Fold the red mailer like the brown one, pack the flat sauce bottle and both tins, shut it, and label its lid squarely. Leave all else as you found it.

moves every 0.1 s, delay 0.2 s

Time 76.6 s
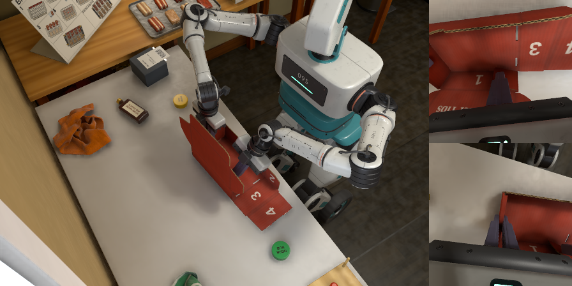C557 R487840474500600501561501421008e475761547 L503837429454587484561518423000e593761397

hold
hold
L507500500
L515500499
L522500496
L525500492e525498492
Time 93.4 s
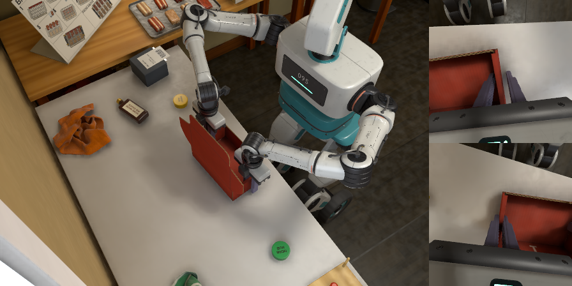C557 R487840474500600501561501421008e475762547 L522847428500600500562500421030e589763398

L499470502498487499500
L501464500497484498500e500478510
L505465496497484498500e504477509
L509473492497485499500
L508491493498490499500
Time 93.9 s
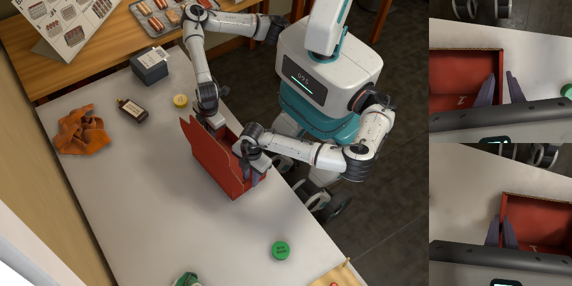C557 R487840474500600501561501421008e475762547 L523831428503600496579495439030e590754401

L505508495499496499500
L502517497
L500517499
L501520499
L501523498
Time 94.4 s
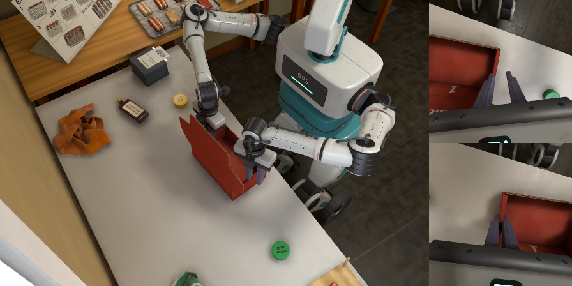C557 R487839474499600501561501421008e475761547 L525830426503600495584494447030e592753401

L502524498500499498500
R500501499
hold
hold
R500500499500500500522 L502510498
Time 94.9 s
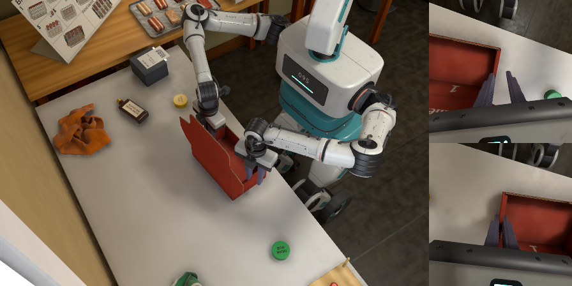C557 R487840474500600501561501421008e475762547 L525830426501600495585497447030e592754400

L502495496499500496540
L505479488498502498540
R500497500 L509466477498504501540e520487498
R500486500 L515475464498506503540e530493491
R499474500500500500540 L518492454498508503531e536504486
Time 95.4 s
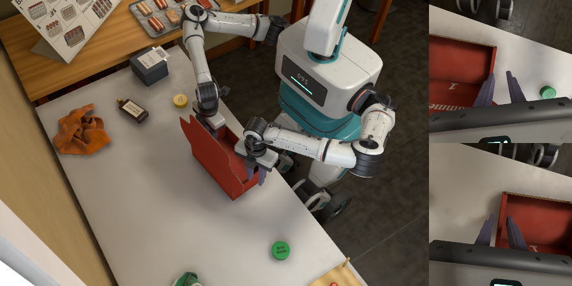C557 R487839474500600501561501421030e475762547 L528821418502600494582495443056e596751400

R497463503501502500540e506482506 L520500450498510504500e537510485
R494459509501505500524e506481511 L520500449498510504500e537512487
R486470520500510500500e502489522 L519500449498509504500e534513490
R478487530500515500500e499498532 L518501449498509503500e531513492
R474497534500517500500 L516501449497509503500e527513494
